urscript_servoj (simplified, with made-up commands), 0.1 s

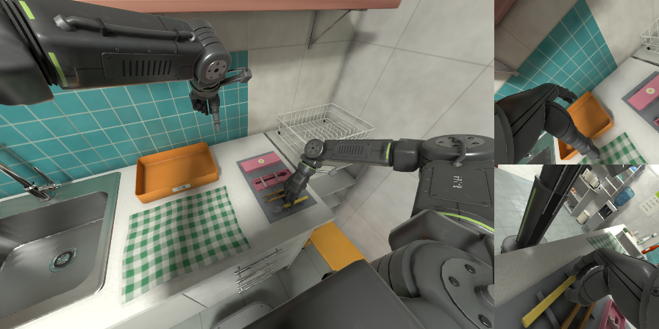R joints 92 74 -119 97 128 -67 -106, 386 -339 50, 1 0 -100, -36 93 0, 22, tips 13 22 104, 20 57 105, 5 57 105, -8 34 56, -17 33 50. L joints 129 -5 -115 72 100 -67 75, 558 -113 348, 0 0 -100, -100 0 0, 81, tips 13 11 103, 20 -89 104, 6 -90 105, -8 -34 56, -18 -33 50. Torso joints 824. Base. Camera 129 -35 587, 65 -28 -70, -39 -92 0
right: servoj([1.6018, 1.2925, -2.0788, 1.6866, 2.2318, -1.1682, -1.8510])
right: rq_move(185)
right: set_thumb([0.013, 0.022, 0.104])
right: set_index([0.020, 0.057, 0.105])
right: set_middle([0.005, 0.057, 0.105])
right: set_ring([-0.008, 0.034, 0.056])
right: set_little([-0.017, 0.033, 0.050])
left: servoj([2.2451, -0.0914, -1.9987, 1.2571, 1.7394, -1.1719, 1.3087])
left: rq_move(0)
left: set_thumb([0.013, 0.011, 0.103])
left: set_index([0.020, -0.089, 0.104])
left: set_middle([0.006, -0.090, 0.105])
left: set_ring([-0.008, -0.034, 0.056])
left: set_little([-0.018, -0.033, 0.050])
set_torso([0.824])
set_base([0.000, 0.000, 0.0000])

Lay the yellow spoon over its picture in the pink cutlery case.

right: servoj([1.6096, 1.1356, -2.1010, 1.6043, 2.1663, -1.4010, -2.1939])
right: rq_move(180)
right: set_thumb([0.013, 0.021, 0.104])
right: set_index([0.020, 0.058, 0.105])
right: set_middle([0.005, 0.058, 0.105])
left: servoj([2.2441, -0.0907, -2.0001, 1.2616, 1.7374, -1.1695, 1.3128])
left: set_thumb([0.013, 0.010, 0.103])
left: set_little([-0.017, -0.033, 0.051])
set_torso([0.826])
set_base([0.000, 0.000, 0.0002])
